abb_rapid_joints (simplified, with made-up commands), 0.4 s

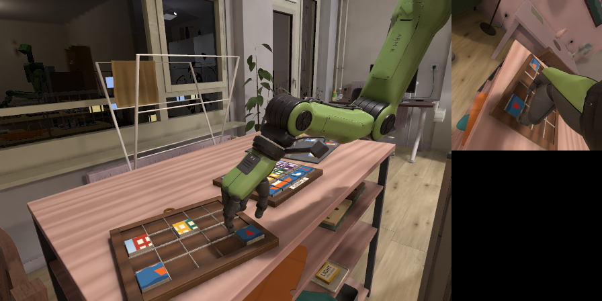R joints 11 11 94 -73 -1, 532 -264 57, -9 -20 -98, 100 -3 -8, 34, tips 14 13 124, 15 80 125, 7 43 74, -10 40 66. Torso joints 853. Base. Camera 797 93 335, -51 -81 -29, -83 55 -5
MoveAbsJ [11.1,11.0,93.8,-72.6,-1.3], v10, fine, tool0;
g_MoveTo 33.6;
Set_thumb [14.4,13.1,124.2];
Set_index [14.8,79.9,125.1];
Set_middle [6.5,43.5,73.8];
Set_ring [-9.9,40.3,66.1];
Set_torso [852.6];
Set_base [0.0,0.0,0.0];

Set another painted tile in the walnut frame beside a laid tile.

MoveAbsJ [22.6,14.3,77.5,-66.4,0.2], v300, fine, tool0;
g_MoveTo 33.8;
Set_thumb [14.6,13.7,124.3];
Set_index [14.8,79.7,125.2];
Set_middle [6.5,43.5,74.0];
Set_ring [-9.9,40.3,66.2];
